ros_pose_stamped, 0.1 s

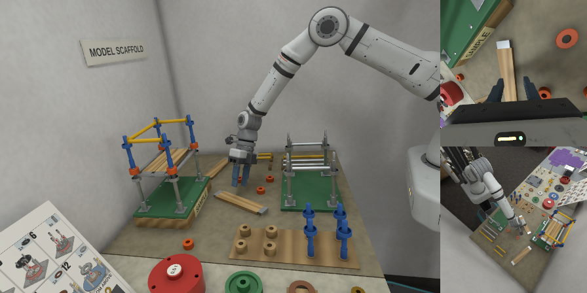R 669 136 856, 10 40 -91, -23 -88 -41, 42. Base. Camera 263 864 1317, 50 -79 -35, -86 -49 -14
pose: {position: {x: 0.6687, y: 0.1358, z: 0.8562}, orientation: {x: -0.970, y: 0.122, z: -0.025, w: 0.207}}
gripper: {position: 0.0425}
base: {forward: 0.0000, left: 0.0000, turn_left: 0.000}

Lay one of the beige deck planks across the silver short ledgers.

pose: {position: {x: 0.6582, y: 0.1465, z: 0.8625}, orientation: {x: -0.984, y: 0.124, z: -0.015, w: 0.129}}
gripper: {position: 0.0625}
base: {forward: -0.0002, left: 0.0000, turn_left: 0.000}
